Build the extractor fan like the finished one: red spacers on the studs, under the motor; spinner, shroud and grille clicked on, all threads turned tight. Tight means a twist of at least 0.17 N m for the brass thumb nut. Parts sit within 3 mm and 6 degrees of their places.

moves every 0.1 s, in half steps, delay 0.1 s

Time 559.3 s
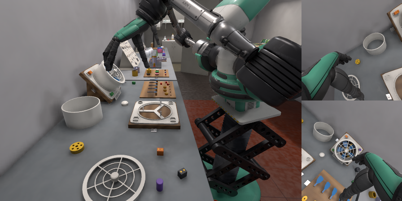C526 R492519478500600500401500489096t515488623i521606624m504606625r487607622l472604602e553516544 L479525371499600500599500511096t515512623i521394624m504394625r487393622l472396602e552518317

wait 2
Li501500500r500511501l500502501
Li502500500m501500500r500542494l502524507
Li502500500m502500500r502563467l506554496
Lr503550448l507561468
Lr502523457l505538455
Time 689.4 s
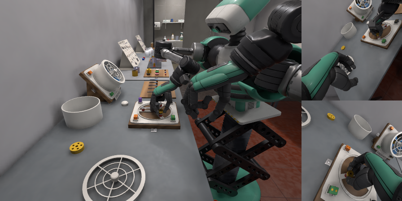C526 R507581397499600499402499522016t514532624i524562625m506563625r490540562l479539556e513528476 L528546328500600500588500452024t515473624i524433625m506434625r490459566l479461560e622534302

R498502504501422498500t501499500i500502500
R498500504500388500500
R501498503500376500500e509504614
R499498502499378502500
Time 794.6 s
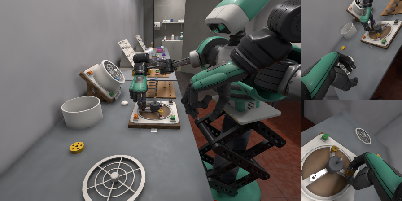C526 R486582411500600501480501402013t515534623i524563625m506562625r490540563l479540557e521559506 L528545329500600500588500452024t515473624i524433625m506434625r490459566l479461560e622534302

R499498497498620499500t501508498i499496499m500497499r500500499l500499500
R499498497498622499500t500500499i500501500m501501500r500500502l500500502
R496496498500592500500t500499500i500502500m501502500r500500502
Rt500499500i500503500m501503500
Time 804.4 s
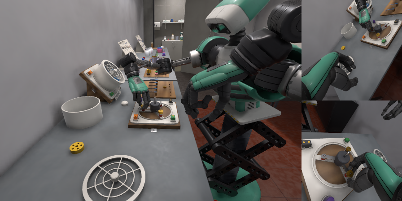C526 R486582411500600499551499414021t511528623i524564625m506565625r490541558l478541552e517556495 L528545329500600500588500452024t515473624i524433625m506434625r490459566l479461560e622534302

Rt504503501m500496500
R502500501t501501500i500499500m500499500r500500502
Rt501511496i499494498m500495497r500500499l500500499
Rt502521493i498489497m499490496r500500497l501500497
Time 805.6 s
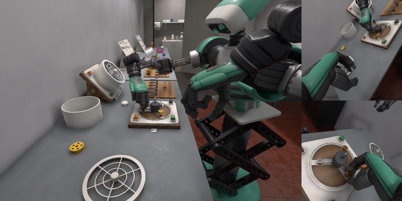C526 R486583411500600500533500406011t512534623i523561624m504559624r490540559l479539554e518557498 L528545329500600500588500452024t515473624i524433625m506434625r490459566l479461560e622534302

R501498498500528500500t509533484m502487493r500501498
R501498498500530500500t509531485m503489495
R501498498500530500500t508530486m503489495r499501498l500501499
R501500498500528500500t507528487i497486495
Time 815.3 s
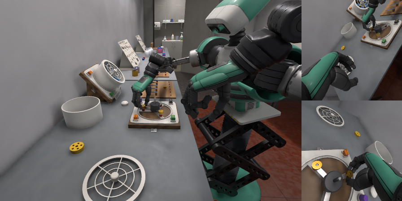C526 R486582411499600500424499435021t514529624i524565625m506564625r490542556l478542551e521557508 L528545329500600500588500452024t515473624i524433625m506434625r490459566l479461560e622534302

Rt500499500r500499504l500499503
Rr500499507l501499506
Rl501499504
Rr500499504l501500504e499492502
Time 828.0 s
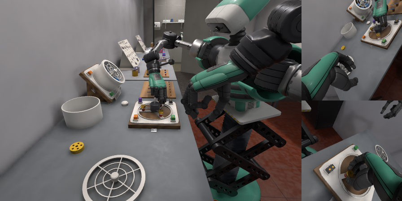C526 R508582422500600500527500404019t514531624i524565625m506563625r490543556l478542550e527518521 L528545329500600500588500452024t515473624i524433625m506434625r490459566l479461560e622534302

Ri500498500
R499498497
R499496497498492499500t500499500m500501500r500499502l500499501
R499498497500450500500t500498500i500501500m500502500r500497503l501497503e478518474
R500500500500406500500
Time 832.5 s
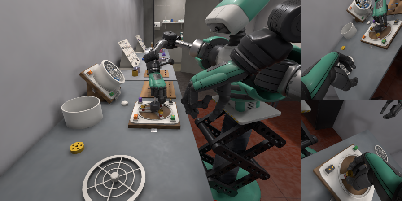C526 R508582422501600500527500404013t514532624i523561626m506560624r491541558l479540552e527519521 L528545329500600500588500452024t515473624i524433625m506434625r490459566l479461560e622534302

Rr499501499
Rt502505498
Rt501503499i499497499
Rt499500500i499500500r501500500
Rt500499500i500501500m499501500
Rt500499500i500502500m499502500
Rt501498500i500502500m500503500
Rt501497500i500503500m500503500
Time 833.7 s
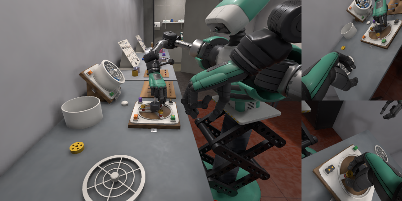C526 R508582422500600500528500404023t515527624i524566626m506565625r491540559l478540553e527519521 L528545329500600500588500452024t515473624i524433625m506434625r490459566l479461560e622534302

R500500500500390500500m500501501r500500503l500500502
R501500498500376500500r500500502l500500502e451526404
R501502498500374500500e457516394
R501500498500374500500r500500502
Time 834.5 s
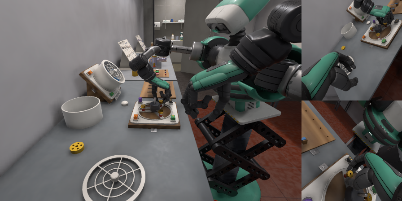C526 R508581421501600499594499534017t515530625i524563625m506562626r490540566l479539559e514525488 L528545329500600500588500452024t515473624i524433625m506434625r490459566l479461560e622534302

R499500502502512501500t501512496i499496498m500495497r500500498l500500498
R499500502502572501500t502521492i498491496m500491495r500500497e503504546
R501500503502610501500t502524491i498489496m500490495l501500497e509500579
R501498503500624500500t503523491r500500497
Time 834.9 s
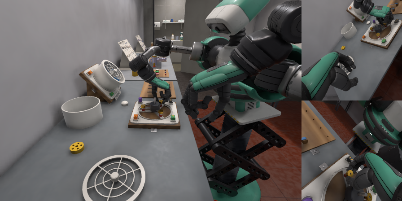C526 R508582421500600500599500515013t514533623i523562624m506560624r490540564l479539558e513525487 L528546329500600500588500452024t515473624i524433625m506434625r490459566l479461560e622534302

R501496503500626500500t504524490i499488496m499489495r500500497l501501498e527494608
R501496503498628499500r500500497l500500498e538484608
R502496501499628497500t502512496i499494498m500494498r500500499l500500499
R502496501498626499500t500499500i499500500m501500500r500500502l500499501e553464591
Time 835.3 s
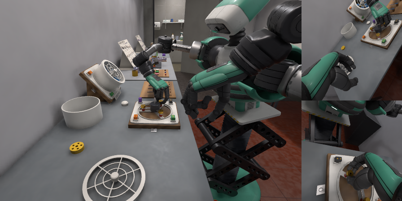C526 R508582422500600501574501433012t514534623i524562624m506560624r490540561l479540555e518524508 L528545329500600500588500452024t515473624i524433625m506434625r490459566l479461560e622534302

R500496500498600499500t500499500i499501500m501501500r500500502
R500496500498552499500t500499500i499502500m500501500
R498498499498490499500t501499500m500501499
R498500499500428500500t501500500e469526459
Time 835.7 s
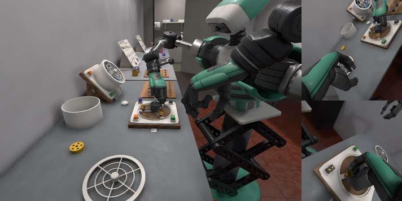C526 R508581422500600500528500404017t513531624i523564624m507562625r491540563l479539556e527518521 L528545329500600500588500452024t515473624i524433625m506434625r490459566l479461560e622534302

R501502498499390502500i500499500
R503500497500376500500e452526407
R503500499500374500500
R500500500500374500500e467506391
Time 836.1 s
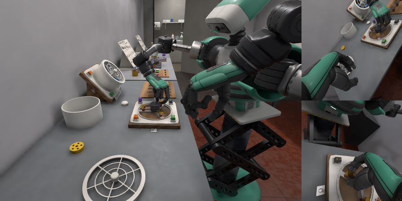C526 R508581422500600500587500450018t514530624i523563624m507563624r491540563l479539556e519524508 L528545329500600500588500452024t515473624i524433625m506434625r490459566l479461560e622534302

R500502500500376500500t501499501i501498501m500498502r499500503l500500503
R501500498501376503500i501503501m500501502e486496401
R500500500501402503500t502510497i500498499m499498499r500500502
R500500500502448501500t502523493i499491497m499491496r500501498l500501498
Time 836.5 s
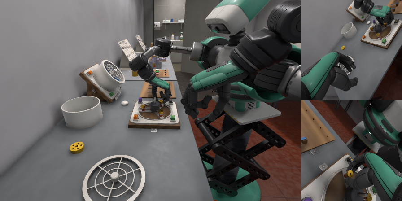C526 R508581421501600499594500535019t515529625i524564625m507563626r490540565l479539559e513526488 L528545329500600500588500452024t515473624i524433625m506434625r490459566l479461560e622534302

R499500502502512501500t503529488i498486495m499487494r500500497l501500497e500498504
R501500503502574501500t503527489i498487496r500500497l501501497e504496547
R500500504502612501500m500491496r500500497l501501498
R501498503500624500500r500500497l500500498e517496600
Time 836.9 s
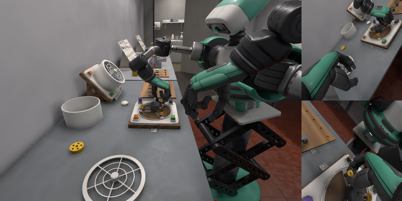C526 R508582421500600500599500516012t514534624i523562625m506560624r490540562l479540556e513525487 L528545329500600500588500452024t515473624i524433625m506434625r490459566l479461560e622534302

R501498503500628500500t504525490i498488496l500500498
R501498503500628500500t504522492i499490497m500492497r500501497l500500498e537486610
R502498501500628500500t502512497i499495499m500496499r500500499l500500499
R502498501498628499500t500499500i500499500m500499500r500500501l500500501e554464594
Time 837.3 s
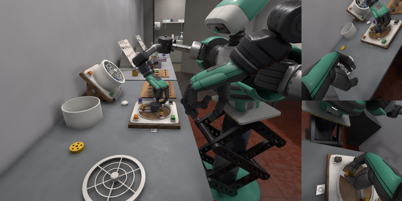C526 R508582422500600501575501434013t514534624i524562625m507561624r490541559l479540553e518524508 L528545329500600500588500452024t515473624i524433625m506434625r490459566l479461560e622534302

R500498500496602498500i499501500m500501500
R500498500496554498500t500499500i500502500
R498500499498490499500t500499499i500502499m500501499
R498500499500428500500m500502499e469526459
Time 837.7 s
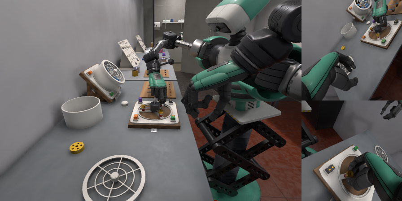C526 R508581422500600500528500404017t513531624i523564625m507562625r490540560l478540554e527519521 L528545329500600500588500452024t515473624i524433625m506434625r490459566l479461560e622534302

R501500498500390500500t501499499i500501500
R502500496500378500500t501499500i500499500e452524407
R503500499499376502500r500500501
R503500499499374502500t500499500i500499500l501500501e467508391
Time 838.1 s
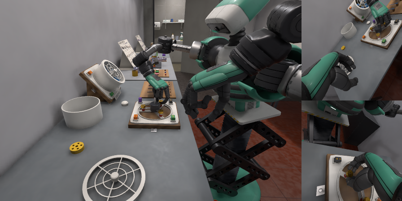C526 R508582421500600500586500450020t514530623i524564625m507564624r490540560l478540555e519524508 L528545329500600500588500452024t515473624i524433625m506434625r490459566l479461560e622534302

R500500500500374500500t501502501i500498501m500498502r500500505l501499505e479496394
R500500500502374501500i500498501r500500505
R500500500501402503500i500497501m500497501
R500500500501450503500t500504499i500499499m500499499l500500501
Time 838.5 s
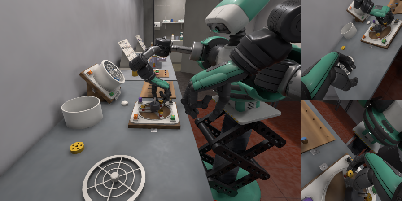C526 R508582421501600499594499535018t515530624i524563626m507563626r490540565l479539559e514525488 L528545329500600500588500452024t515473624i524433625m506434625r490459566l479461560e622534302

R499500502502512501500t501514496i499494498m499495497r500500498l500501498e500496504
R499500502502572501500t502522492i498489496m499491495r500500497l500500497
R499500502502610501500t503522492i498489496m499491496l501500497e509500579
R501498503500624500500t504522491i498489496m500491496r500500497l501500498e518492598
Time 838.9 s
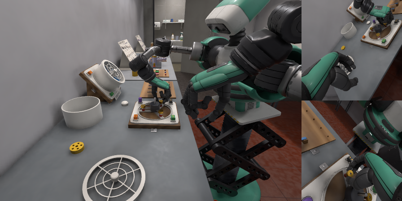C526 R508582421500600500599500516013t514533624i524562625m506561624r490540564l479539557e513526487 L528546329500600500588500452024t515473624i524433625m506434625r490459566l479461560e622534302

R501498503500628500500t504523491i498487495m500490496r500500497l501501498
R501496503501628498500l500500498e539486611
R500498500499628497500t504522492i498487496r500500497l500500498
R500498500498628499500t505520492i498488496m499491496l500500498e553468593
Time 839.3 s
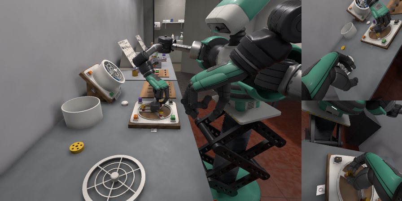C526 R508582422500600501574501433013t514533623i524561625m506560624r491540561l479540555e518524508 L528545329500600500588500452024t515473624i524433625m506434625r490459566l479461560e622534302

R500496500498600499500t505519494i498490497m499492498r500501497l500501498
R500496500496552498500t503516495i499491497m500494498l500501498
Rt503514496m500495498
Rt503512496i499493498m500497498r499501499l500501499
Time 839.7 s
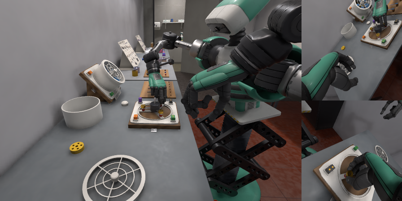C526 R508582422501600500526499404013t515533624i524561625m506560625r491541557l479540552e526519521 L528545329500600500588500452024t515473624i524433625m506434625r490459566l479461560e622534302

Rt502507498i499496499m500499499r499501499
Rt501504499i499498499m500499500
Rt499500500i500499500m500499500r501499501l500499500
Rt500499500i500501500m500501500r501499501
Rt500499500i500501500
Rt500499500i500502500m500502500
Rt500498500i500503500m500503500
Ri500502500
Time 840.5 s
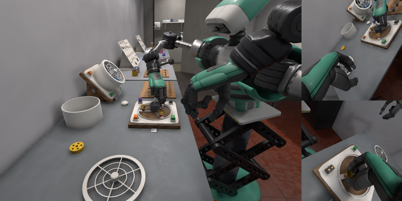C526 R508581421501600499526499404019t515530624i524564625m506562625r491541557l478540551e527519521 L528545329500600500588500452024t515473624i524433625m506434625r490459566l479461560e622534302

Rm500502500r500500501l501500501
Rm500502500r499500504l500500503
Rr499499504l500499503
R500500500502474501500r499500506l500499506
R500502500501426503500e467522454
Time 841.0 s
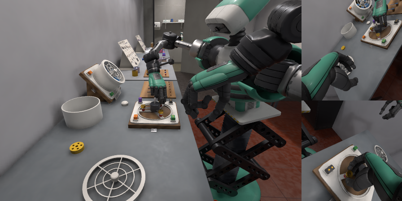C526 R508581421501600499526499404022t515528624i524565625m506566625r490540561l478540554e527519521 L528545329500600500588500452024t515473624i524433625m506434625r490459566l479461560e622534302

R500502500500390500500r500501503
R501500498500376500500r500500502l500500502e451524404
R501500498500374500500
R501500498500374500500e467510391
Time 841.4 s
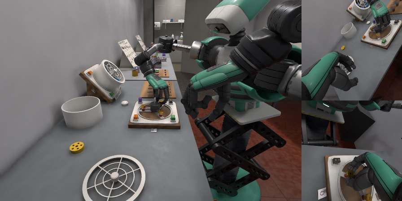C526 R508582422500600500580500441023t515528624i524565625m506566625r490541565l478539559e519524509 L528545329500600500588500452024t515473624i524433625m506434625r490459566l479461560e622534302

R501500498500376500500t500504500i500496500m500496500e478498391
R501500498501376503500
R500500500501402503500m500496500
R500500500502448501500t501507498i499496499m500498499r500500499
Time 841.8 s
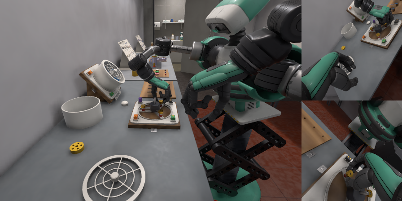C526 R508582421500600499597500525018t515530624i524563626m506563625r490540566l478539560e514525488 L528545329500600500588500452024t515473624i524433625m506434625r490459566l479461560e622534302

R499500502502512501500t502516495i498491497m500495498r500500497l501500497e500494504
R499500502502572501500t502516494m500494497
R501498503502610501500t502516495i498490497m500494498r500500497e509500579
R501498503501624498500t502517495i498489497m500493498r500500497l501501497
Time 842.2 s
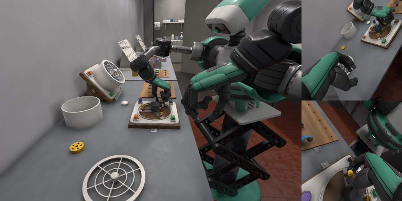C526 R508582421500600500597500525013t514533624i524562625m506561624r490540564l479539557e513525487 L528546329500600500588500452024t515473624i524433625m506434625r490459566l479461560e622535302

R501498503499626497500t503519493i498488496m499493497e529490609
R499498502498626499500i498489496r500500497
R500498500500628500500t502510497i499495498m500496498r500500499e546478603
R500498500500628500500t500499500i500501500m501500500r500500501l500499501
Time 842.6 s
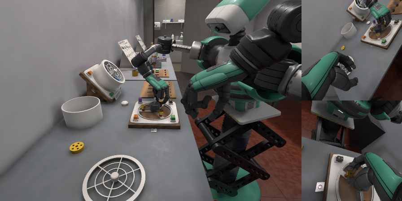C526 R508582422500600501581500442012t514534624i524561625m506560624r490540560l479540555e519524508 L528545329500600500588500452024t515473624i524433625m506434625r490459566l479461560e622534302

R498496499498598499500t500499500m501501500e543466563
R499496497496550498500t500498500i500501500m500502500
R498500499498488499500t500498500i500502500m500502500r500500501l500500501
R500500500500428500500i500503500m500503500e469526459
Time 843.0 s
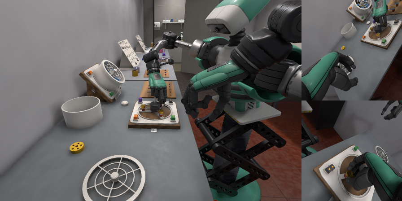C526 R508582421500600500527500404017t513531624i524563626m506562624r490540561l479539555e527519521 L528545329500600500588500452024t515473624i524433625m506434625r490459566l479461560e622535302

R500502500502390501500t500499500
R501500498499376502500t501499500m500501500e451524404
R503502499500372500500t501498500r500500502l500500502
R503500499500372500500m500501501e467510391
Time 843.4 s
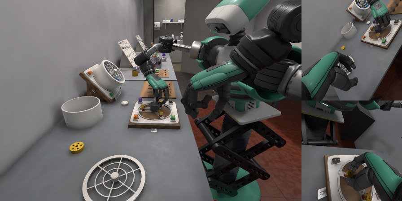C526 R507582422500600500580500440021t514529624i524566626m506565624r490540562l479539556e519524509 L528545329500600500588500452024t515473624i524433625m506434625r490459566l479461560e622534302

R503500499502374501500t501504501i499495500m500497501r500500504l500500503
R501500498502374501500t501502501i499497500m500499501e487494400
R501500498502402501500t501507499i499496499m500497499r500500501
R500498500502448501500t502516495i499492498m499493497r500500497l501500498
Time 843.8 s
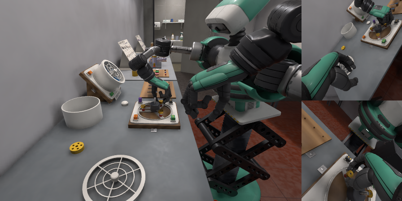C526 R508582421500600499597500525018t515530625i524563626m506563625r490540566l478539559e513526488 L528545329500600500588500452024t515473624i524433625m506434625r490459566l479461560e622534302

R499500502502512501500t502520493i499489497m499491496
R501500503502572501500t502519493i499488496r500500497l501501497e503498545
R500498504500610500500i498489496r500500497l501500497
R501498503500624500500t503516494i498491497m500495498r500500497l500500498e517498600
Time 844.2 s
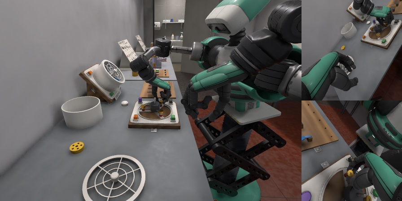C526 R508582421500600500597500525013t514533624i524562625m506560624r490540563l479539557e513526487 L528545329500600500588500452024t515473624i524433625m506434625r490459566l479461560e622534302

R501498503499626497500t504515495i498492497r500500497l500500498e527496608
R499498502499626497500t504514495m500496498r500500497l500500498
R500498500498626499500t502507498i499496499m500498499r500500499l500500499e546478603
R500496500500628500500t499500500i500499500m500499500r500500502l500500501
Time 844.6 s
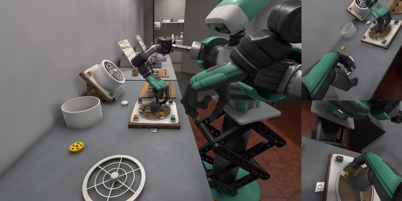C526 R508582422500600501581500442013t514533624i524562625m506561624r490540559l479540554e518525508 L528545329500600500588500452024t515473624i524433625m506434625r490459566l479461560e622534302

R500496500498600499500t499499500i500501500m500501500r500500502
R498498499496550498500t500499500i500501500m500501500
R498500499498488499500t501499500i500502500m500502500e496502494
R500500500502428501500t501499500i500502500m500502500
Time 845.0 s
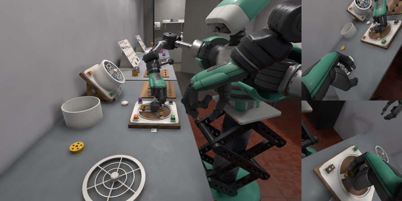C526 R508582422500600500527500404017t512531624i524563625m506562624r491540561l479540555e526520521 L528545329500600500588500452024t515473624i524433625m506434625r490459566l479461560e622534302

R503500499501390503500e453528425
R503502499500376500500
R501500498500374500500t500499500r500500501l501500501e457516394
R501500498500374500500t501499500i500501500r500500502l500500502
